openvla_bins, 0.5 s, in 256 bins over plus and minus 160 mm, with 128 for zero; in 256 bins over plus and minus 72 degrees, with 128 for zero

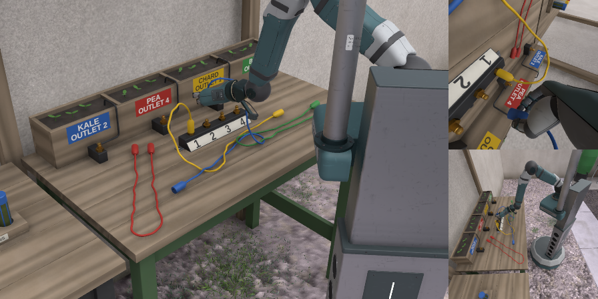R -56 -168 1737, -22 -14 97, -97 16 -19, 14, tips 16 32 124, 20 62 125, 3 60 125. Base. Camera 1783, 1 -85 -53

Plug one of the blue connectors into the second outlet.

128 138 136 111 134 131 1 128 128 128 128 128 128 128 128 128 128 128 128
